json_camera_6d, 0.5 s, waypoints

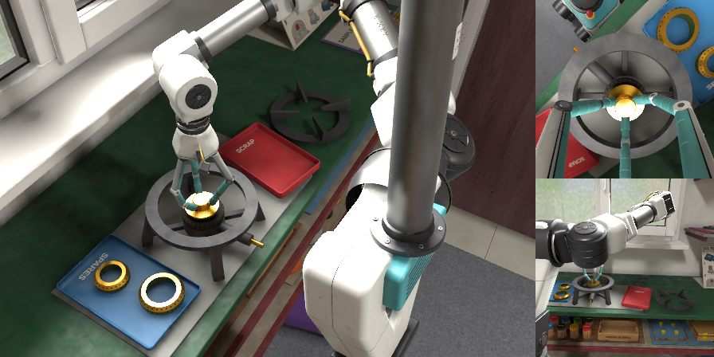R -137 42 1131, -2 68 73, -97 -18 15, 30, tips 0 -21 199, 21 10 200, -17 11 199. Base. Camera 966, 2 -68 -73
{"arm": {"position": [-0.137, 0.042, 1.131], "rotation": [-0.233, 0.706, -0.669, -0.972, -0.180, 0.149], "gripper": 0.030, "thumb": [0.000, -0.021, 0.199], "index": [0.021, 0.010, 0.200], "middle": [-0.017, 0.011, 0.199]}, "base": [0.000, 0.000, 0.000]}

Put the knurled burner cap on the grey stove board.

{"arm": {"position": [-0.137, 0.042, 1.130], "rotation": [0.299, 0.699, -0.650, -0.954, 0.207, -0.216], "gripper": 0.015, "thumb": [0.000, -0.002, 0.193], "index": [-0.005, -0.005, 0.190], "middle": [0.007, -0.001, 0.190]}, "base": [0.000, 0.000, 0.000]}
